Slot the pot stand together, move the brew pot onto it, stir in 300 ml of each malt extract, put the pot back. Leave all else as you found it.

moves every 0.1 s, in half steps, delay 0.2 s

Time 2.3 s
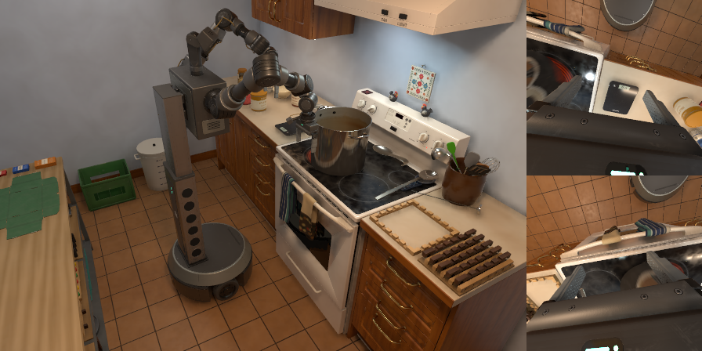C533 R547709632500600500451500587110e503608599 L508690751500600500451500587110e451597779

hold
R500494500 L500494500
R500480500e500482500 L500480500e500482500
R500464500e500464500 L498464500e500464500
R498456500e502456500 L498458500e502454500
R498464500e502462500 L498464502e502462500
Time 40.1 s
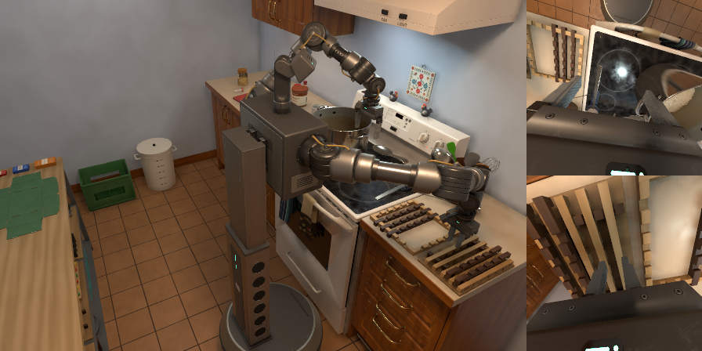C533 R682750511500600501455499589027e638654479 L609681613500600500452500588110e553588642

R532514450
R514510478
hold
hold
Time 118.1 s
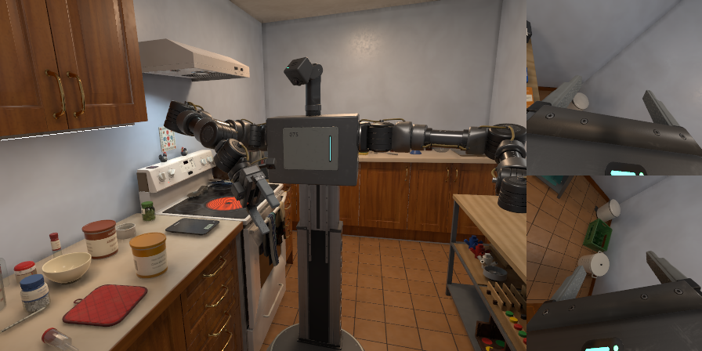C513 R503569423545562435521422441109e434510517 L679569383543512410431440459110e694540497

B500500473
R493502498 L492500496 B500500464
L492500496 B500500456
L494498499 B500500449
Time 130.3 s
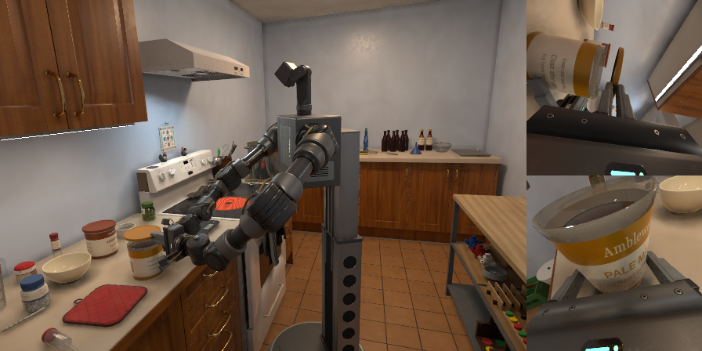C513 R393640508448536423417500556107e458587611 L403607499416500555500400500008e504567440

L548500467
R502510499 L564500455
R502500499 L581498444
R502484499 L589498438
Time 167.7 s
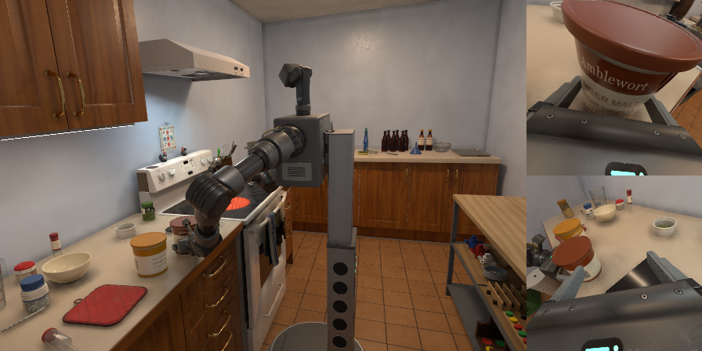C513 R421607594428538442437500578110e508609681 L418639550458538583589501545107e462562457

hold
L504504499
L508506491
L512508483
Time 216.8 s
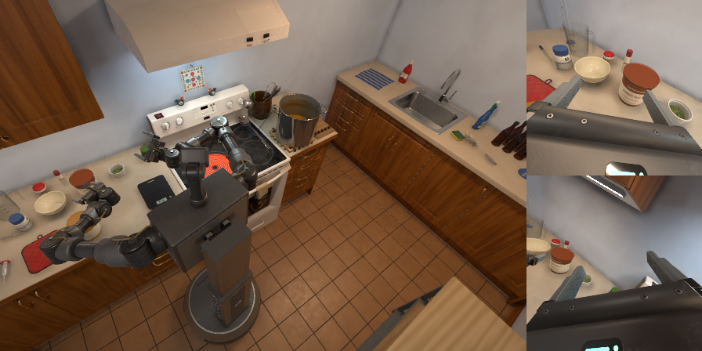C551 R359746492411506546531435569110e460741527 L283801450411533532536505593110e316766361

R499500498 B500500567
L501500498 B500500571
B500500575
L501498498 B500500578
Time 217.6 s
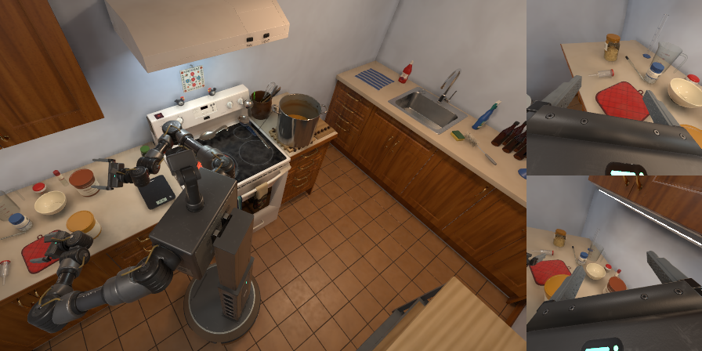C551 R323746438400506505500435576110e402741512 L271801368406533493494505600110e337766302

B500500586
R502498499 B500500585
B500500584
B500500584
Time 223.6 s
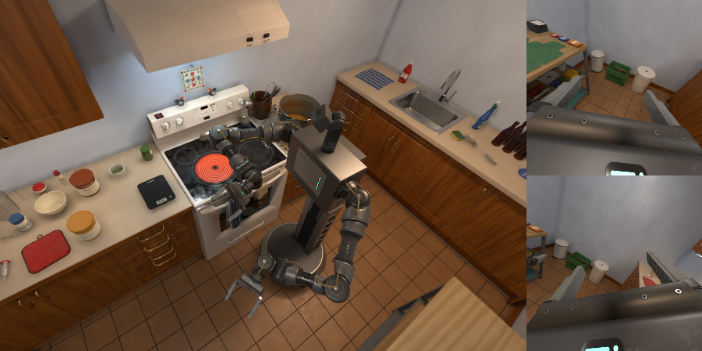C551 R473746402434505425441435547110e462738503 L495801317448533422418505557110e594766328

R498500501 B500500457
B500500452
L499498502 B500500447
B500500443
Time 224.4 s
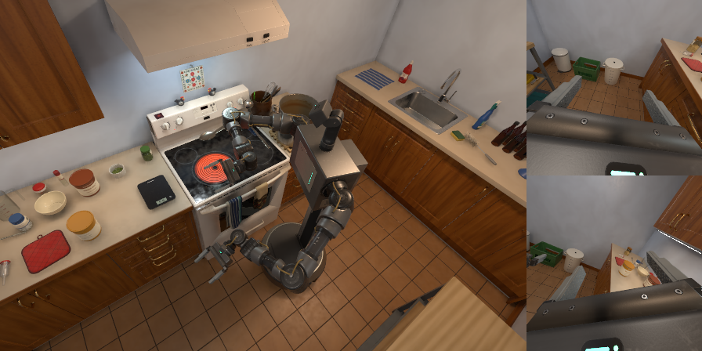C551 R456746443415506447457435563110e474738542 L452801356427533440438505578110e553766337

B500500425
L499498502500502500500 B500500421
R501500502 B500500420
B500500417
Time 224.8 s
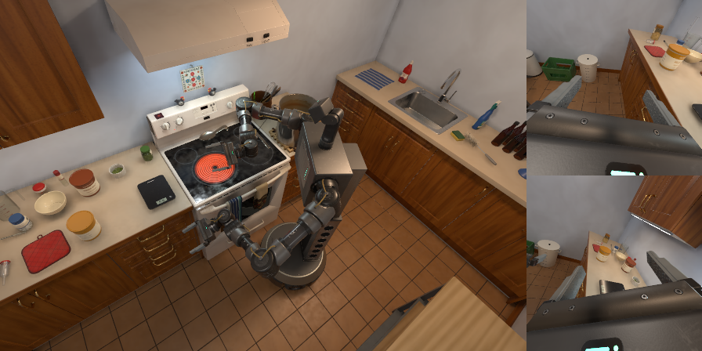C551 R452746477406506467472435570110e491738569 L429801393416533458457505590110e523766352

B500500415
B500500414
B500500413
B500500414
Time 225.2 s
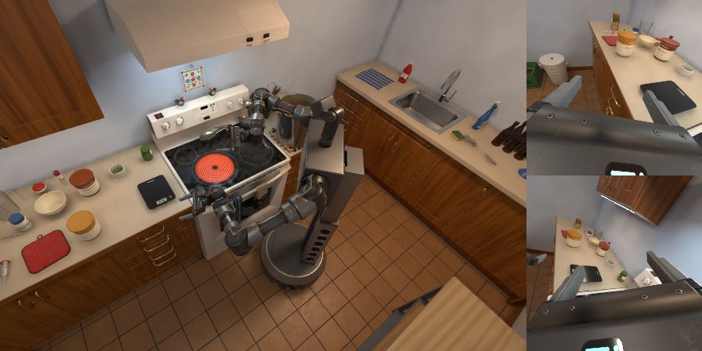C551 R456746515401506491490435575110e517738594 L413801439408533481481505598110e495767375

B500500413
R502498499 B500500413
B500500414
B500500414
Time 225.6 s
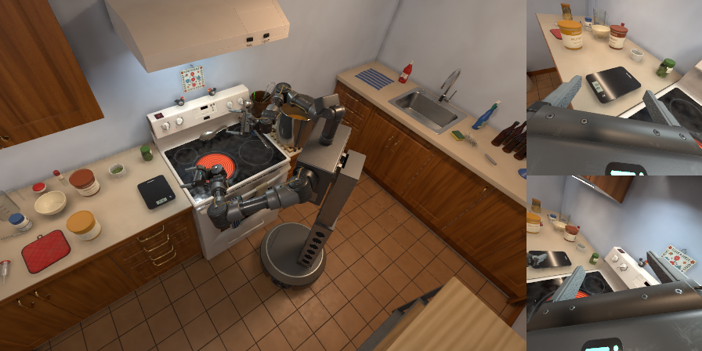C551 R471746552402506517510435575110e549738612 L410801489406533505507505600110e472767407

B500500416
B500500419
B500500420
B500500422
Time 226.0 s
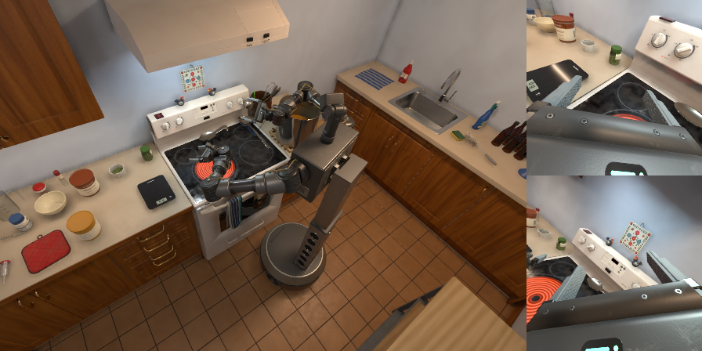C551 R493746583409506541528435571110e585738622 L419801538410533528532505595110e458767442

B500500426
B500500431
B500500434
R499500498 L499500496 B500500438
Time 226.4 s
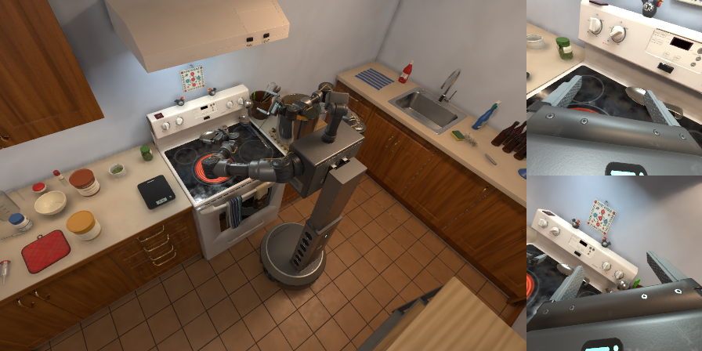C551 R520746605421506561543435562110e619738622 L437801578419533548552505585110e454767477

B500500441
B500500445
B500500450
B500500455
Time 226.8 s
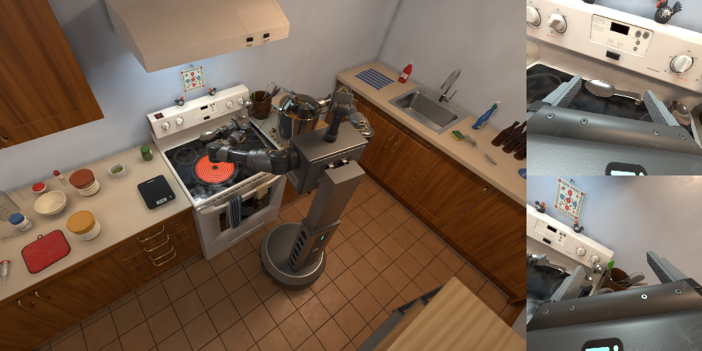C551 R544746618433505574554435553110e645738617 L458801606429533562567505574110e456766505

R498498499 B500500461
B500500466
L497500497 B500500471
B500500477
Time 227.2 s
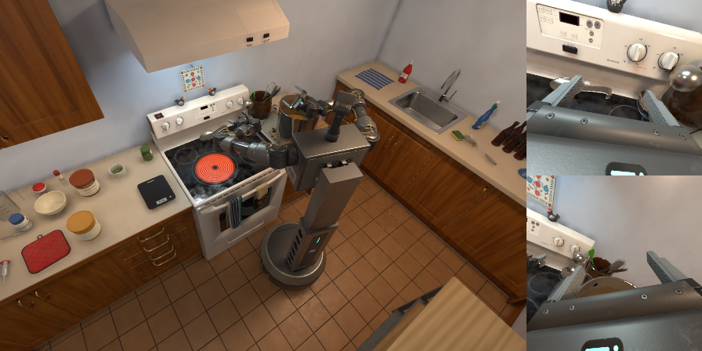C551 R563746625444505582561435546110e664738610 L476801625438533571576505565110e461766525

L498500499500498500500 B500500483
R498500499 L499498498 B500500488
B500500494
hold
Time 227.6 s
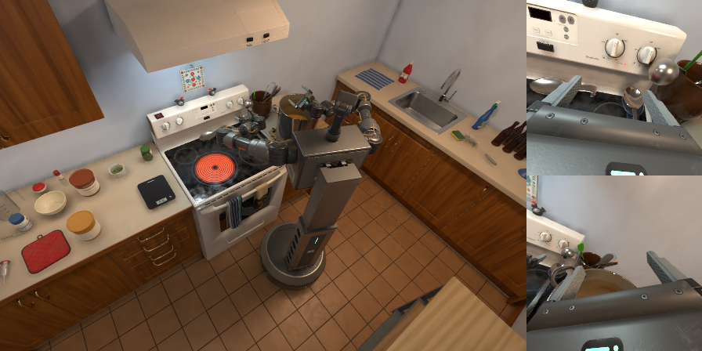C551 R572746627449505586563435542110e673738605 L485801632442533574580505560110e465766535

R499500498 L498500499
hold
hold
hold
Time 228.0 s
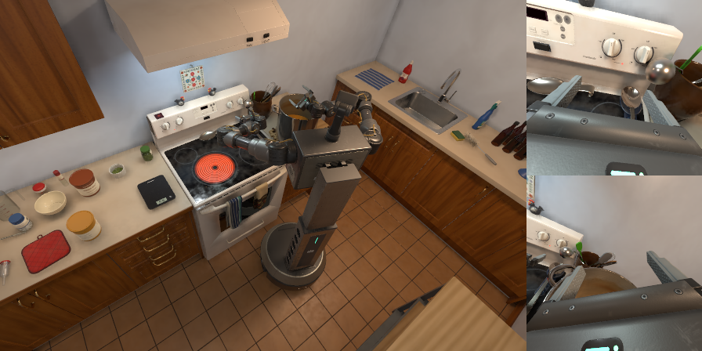C551 R573746627450505586564435541110e674738604 L486801633442533575580505560110e466766537

R509504511496502505500 L509508497499502498493
R518508524490504512494 L519520493497504495475
R529512540483506520500 L535538488496506493500
R538516553477508526490 L550552482495508488460
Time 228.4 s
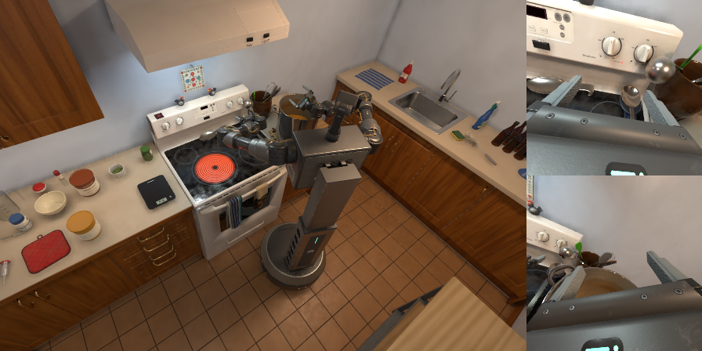C551 R574746628450506587566437542110e675738604 L487802632443534575581504559110e466767536

R548518561475510532500 L566566474494510486461
R557520561474512536495e530622463 L578578465490508484460
R558514556476512539500e525602460 L582582456488502486500
R564520551477514541494e520600454 L580578451485498487487
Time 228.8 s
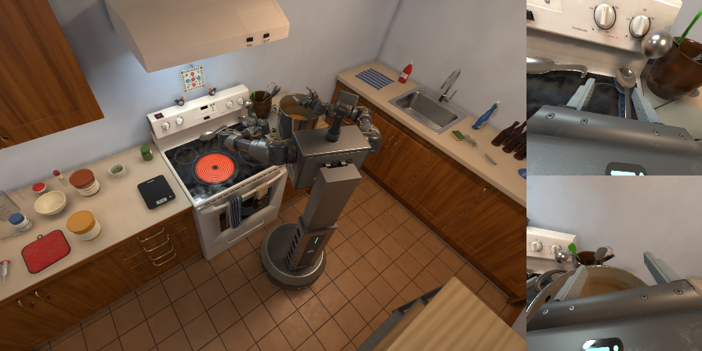C551 R582750639454510588579459546095e681761600 L498814628451542576584500554060e468772536

R575522550475512549500e529594446 L570568455486494491500
R587524550474508557493e543578442 L555554463489492495500
R602526544476502566500 L539536474492492498500
R611528534478496571494 L527524481494494498500
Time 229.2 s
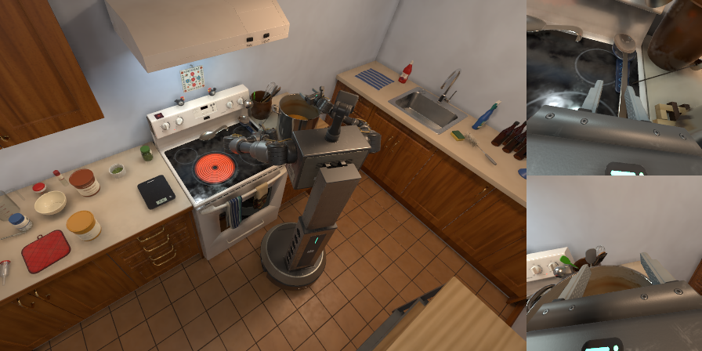C551 R596755649458512590590494543083e686783590 L513829618453553571583498556040e475782537

R612528517480490571500 L514510490
R610526504484484566494
R605524492488480561500
R605522484489478557495 L498500499498500499500
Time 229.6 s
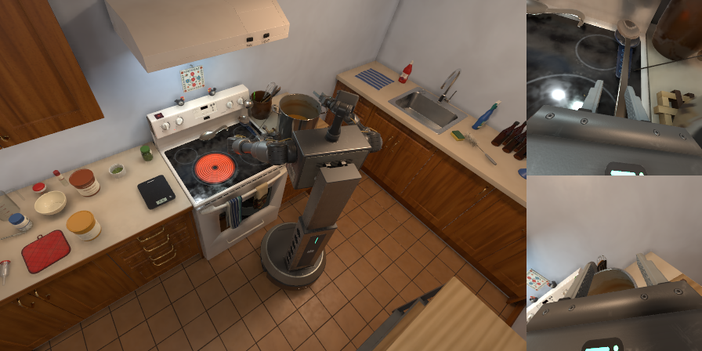C551 R618761655450503586579543544071e704792576 L518833615451555567581500559040e480786539

R604524473490476553500
R609524466491474550495 L500500500
R612524457490474545500
R615526452489472543500
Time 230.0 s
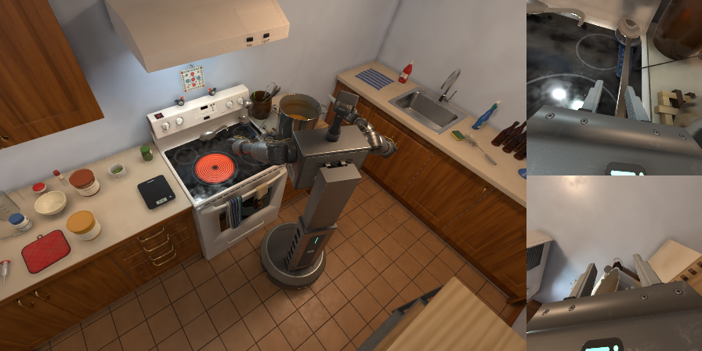C551 R640766651438487578547573549060e725793557 L518833615451556567581500559040e480787539

R618528442488472540500
R625528434484472537500
R629528427484474533500
R628528424483474528500
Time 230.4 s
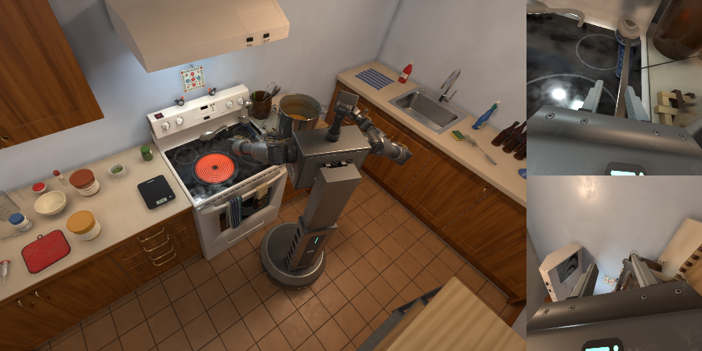C551 R664772640430474567514586548060e739787538 L518833615451556567581500559040e480787539

R625528421482476526500
R620528422479478521500
R603524431481482515500
R584518444484486512500
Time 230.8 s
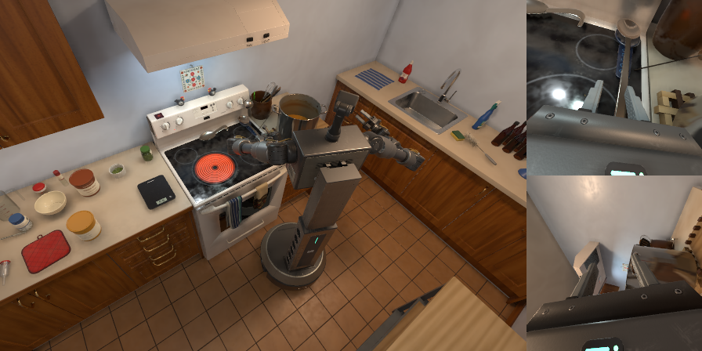C551 R690777624425468557489592536060e748779520 L518833615451556567581500559040e480787539

R560512460489492509500
R539508474494496506500
R519506487497498503500
hold
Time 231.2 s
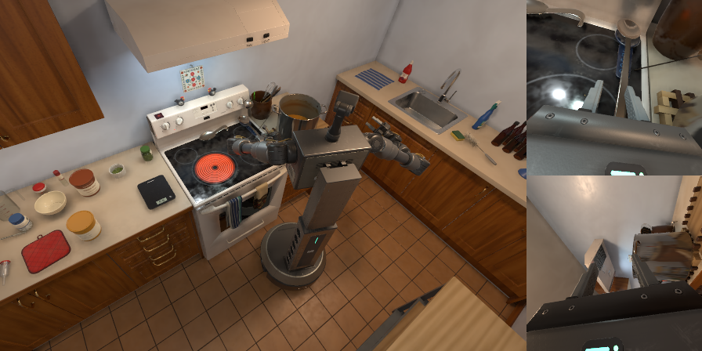C551 R706781613422469554479595525060e750776510 L518833615451556567581500559040e480787539

R500500500
hold
R500500500
L505500504
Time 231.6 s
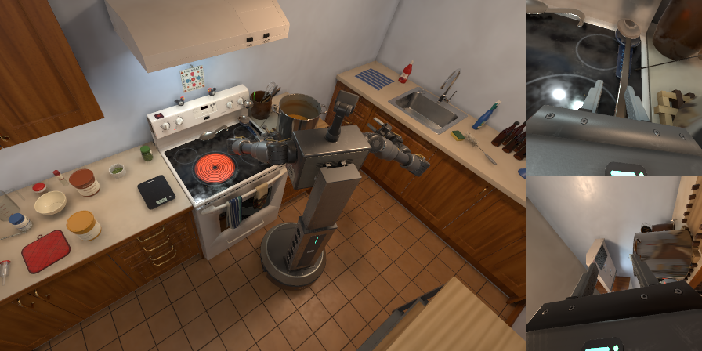C551 R708781612422468554478595524060e750777508 L518833615451556567581500559040e480787539

L514500509
L520508517
L520524525
L513538527
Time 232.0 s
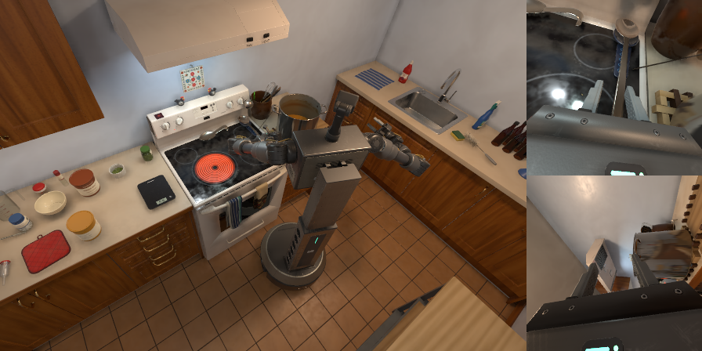C551 R708781612422468554478595524060e750777508 L520833616451556567581500559040e481787540

L502544521502500501500
L494542513
L494534505
L498522499
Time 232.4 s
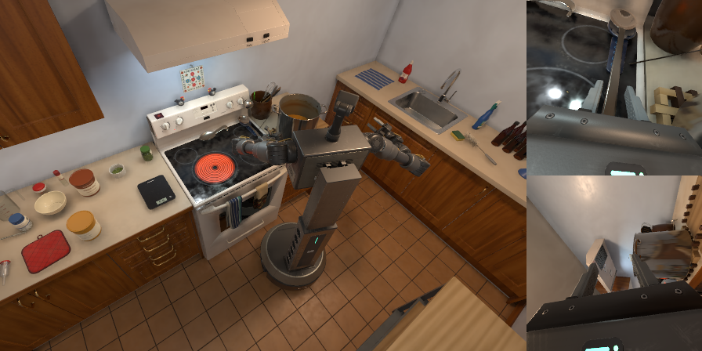C551 R708781612422468554478595524060e750777508 L521841621451555567581500559040e486790542

hold
L500502500
L500500500500500500460
hold
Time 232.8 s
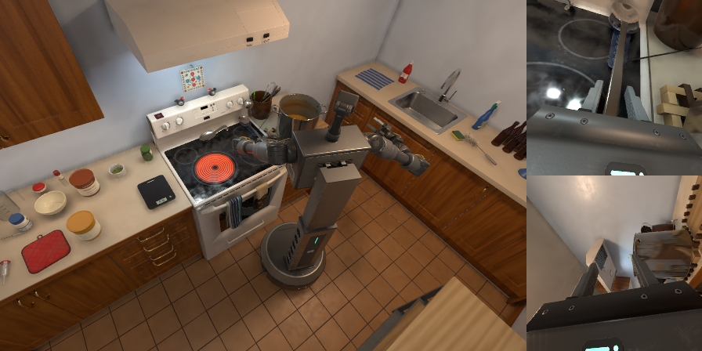C551 R708781612422468554478595524060e750777508 L521844622451555567581500559040e487790542

hold
hold
hold
hold
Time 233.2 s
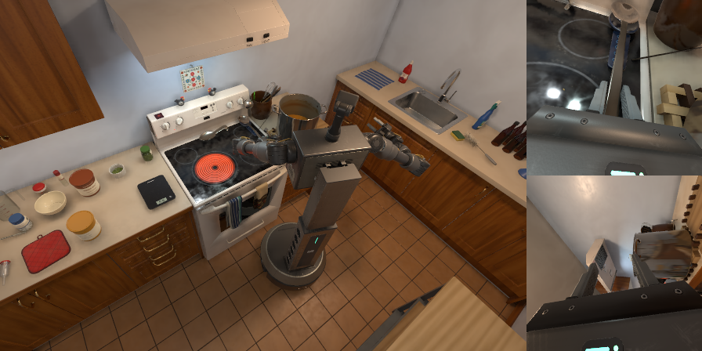C551 R708781612422468554478595524060e750777508 L521845622451555567581500559021e487790542

hold
hold
L500498500
L501492498503500503500
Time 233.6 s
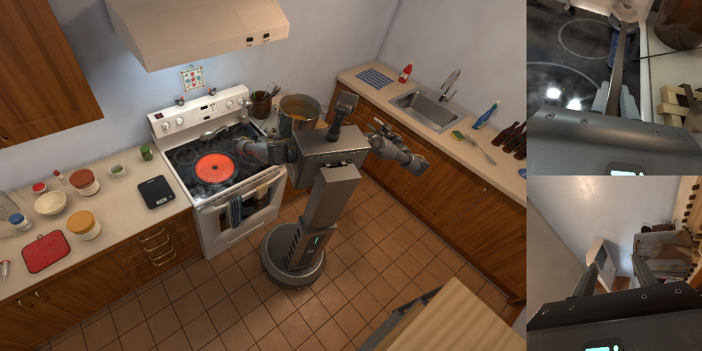C551 R708781612422468554478595524060e750777508 L521844622451555567581500559021e487790542

L503486497506500506500
L505474497514500510500
L506466495519500514500
L504460493520500517500
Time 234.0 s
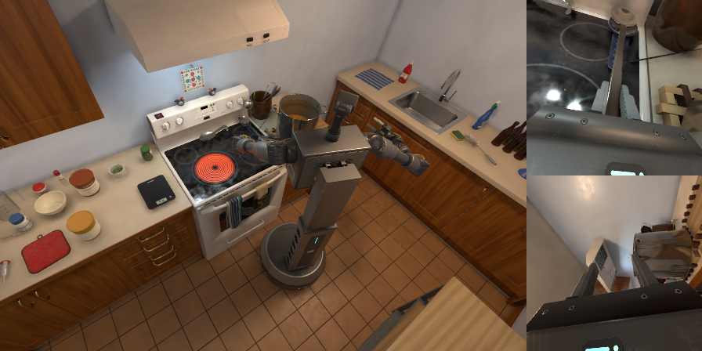C551 R707781612422468554478595524060e750777508 L521843621450552569581500559021e487788544

L502464492520500517500
L502470494517500512500
L503476497512500508500
hold
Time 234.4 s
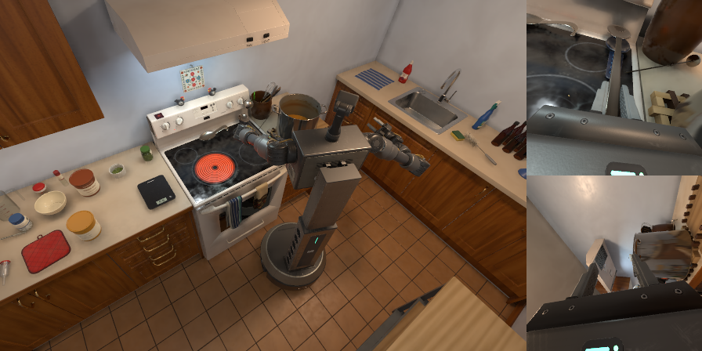C551 R708781612422468554478595524060e750777508 L522836620445537575581500559021e491775555

L501496498503500503500
hold
hold
L500492494498502499500
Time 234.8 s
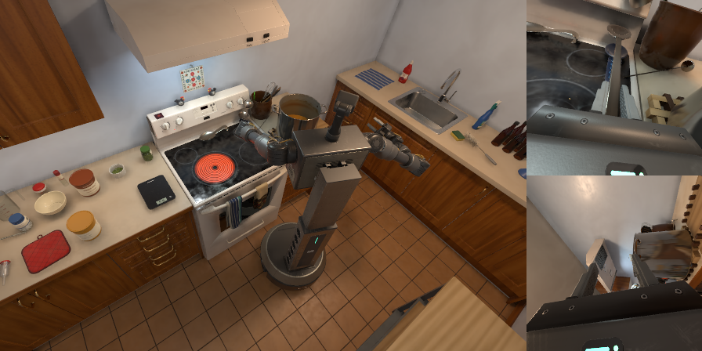C551 R708781612422468554478595524060e750777508 L522834619444533576581500559021e493772558

L500486485493506496500
L501476475485512489500
L502468467480518483500
L497460461482522482500
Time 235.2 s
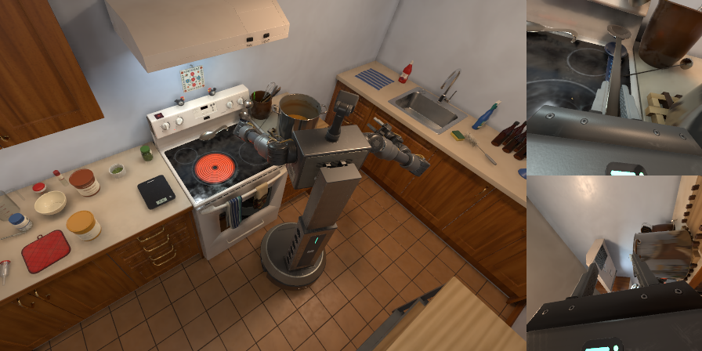C551 R708781612422468554478595524060e750777508 L523832618448537577583500556021e490771557

L494460458486522485500e427522419
L491462460489522488500e437532412
L490464459492524491500e445536406
L488460457500526494500e449510415
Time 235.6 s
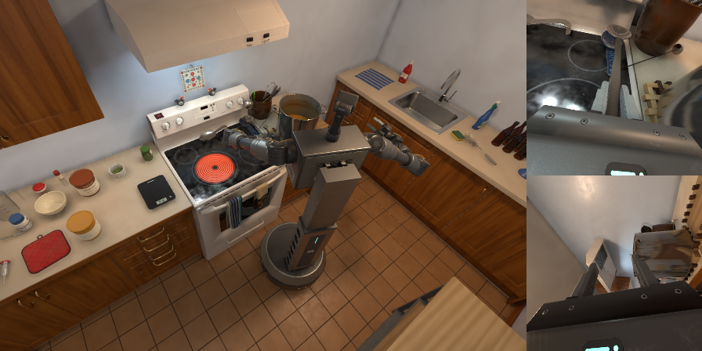C551 R707781612422468554478595524060e750777508 L522824609465554577590497543021e474774542

L486458452506528495500e455510409
L483452453514530494500e452502397
L482450457520530489500e441472392
L480440469526532485500e431426404
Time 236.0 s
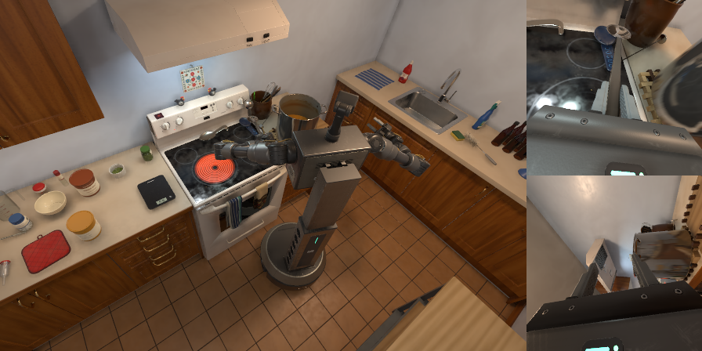C551 R708781612422468554478595524060e750777508 L520817599484556581597492524021e463781522

L487438475523532478500e437414412
L495420488520534470500e450410424
L504400501515534465500
L514380517508530461500
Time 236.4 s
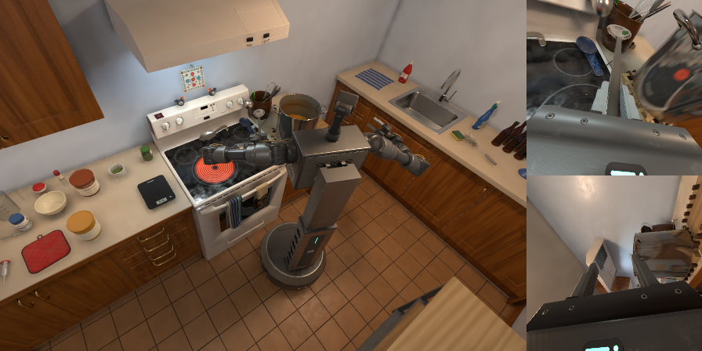C551 R707781612422468554478595524060e750777508 L517807593508544589598480501021e450770502

L525366528500526460500
L538362535489522461500
L547366531480518463500
L558372524473512465500
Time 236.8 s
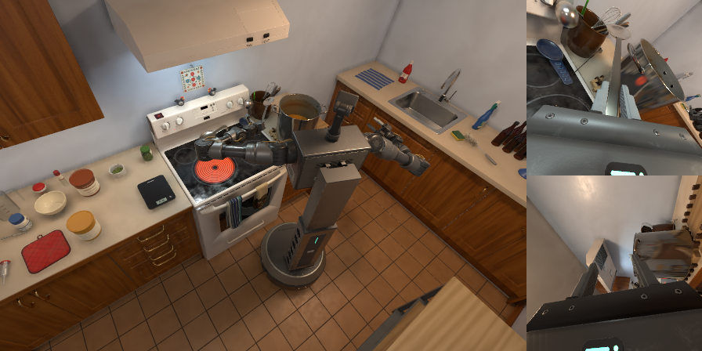C551 R707781612422468554478595524060e750777508 L521780596541534585585452477021e444752495

Re500500500 L565378514466510467500e515424574
L574382504461506471500e525412581
L582384498454502473500e538402587
L592382495449498476500e554392592
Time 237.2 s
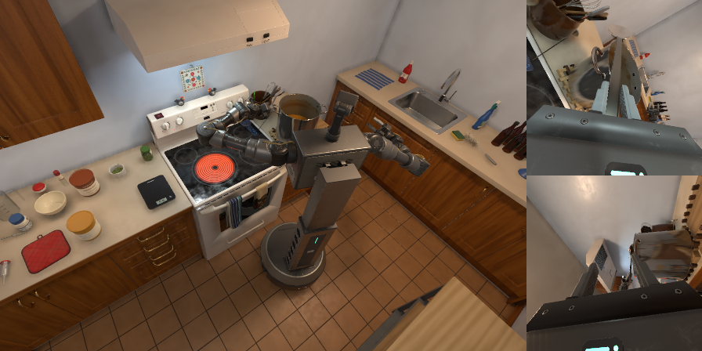C551 R707781612422468554478595524060e750777508 L533755600557541571569429485021e446737508

L597388492444494479500e566386585
L595394489447490482500e577390576
L591406488450486485500e581400564
L577422488457486489500e575418550
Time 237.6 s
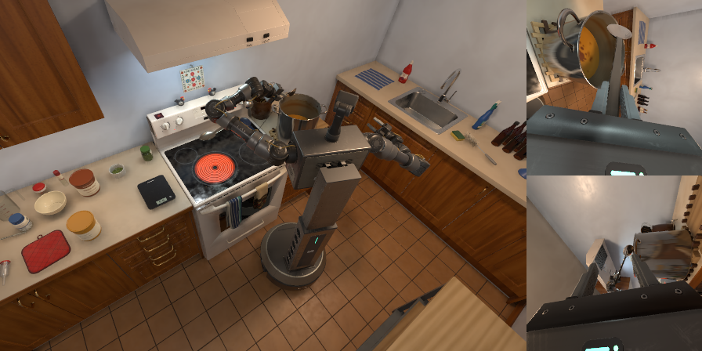C551 R707781612422468554478595524060e750777508 L552732598563557553558421517021e457714526

L562438490467486492500e566434537
L544456494476490495500e549456523
L528472498485494495500e533472514
L513486500e515488505
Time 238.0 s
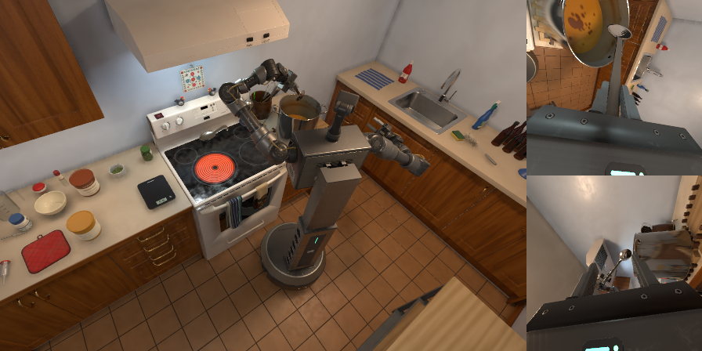C551 R708781612422468554478595524060e750777508 L566719596562567541551426544021e473696537

hold
hold
hold
hold
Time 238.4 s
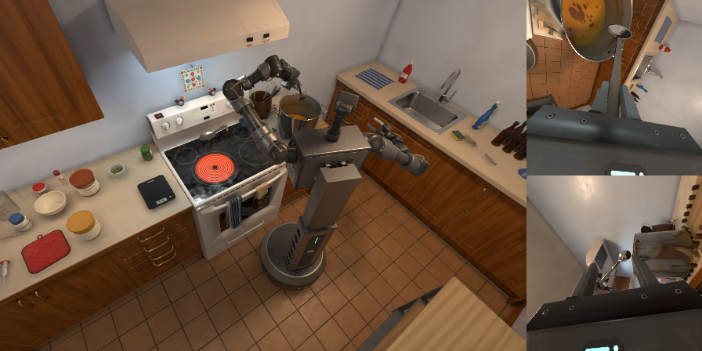C551 R708781612422468554478595524060e750777508 L570715596562569537549429550021e478692539

L503510505498498499500
L505524512496498501500
L508542521493500502500
L512558529491500503500
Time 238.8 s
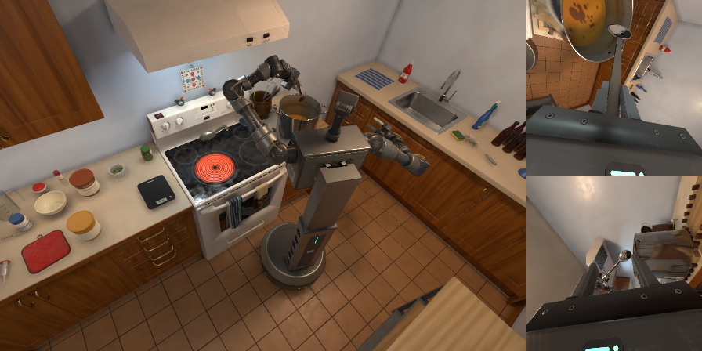C551 R708781612422468554478595524060e750777508 L570716596561570537549430552021e478692540

L515578538486500506500
L518590543483500507500
L521596546483500507500
L521598546484498505500
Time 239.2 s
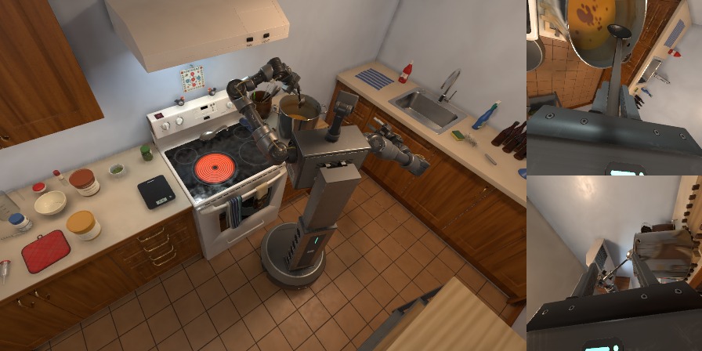C551 R707781612422468554478595524060e750777508 L572730603559575531551436557021e482696546

L519598546484498505500e544534547
L518596543486498506500
L518594543486498506500
L516592543486498506500
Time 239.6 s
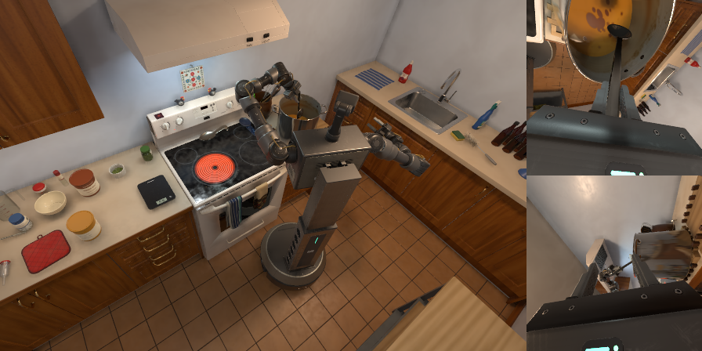C551 R708781612422468554478595524060e750777508 L577750612555581521554447565021e491704556

L510582543489498509500
L498568539493496510500
L479546527495492515500
L461528511496490520500
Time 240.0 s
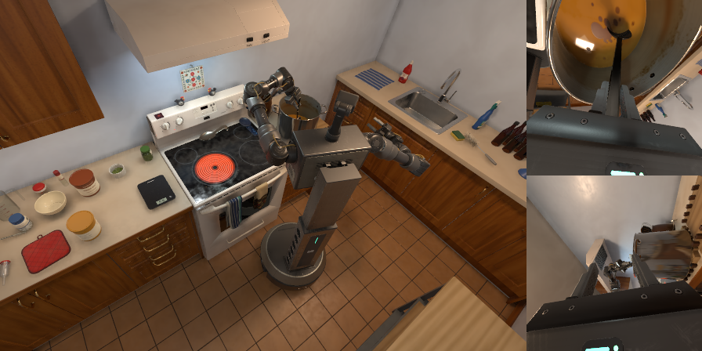C551 R708781612422468554478595524060e750777508 L580769621550586513556457571021e502711565

L449502482491490522500
L450486451481492521500
L474478429472496510500e505452485
L508478421468500496500e502466488
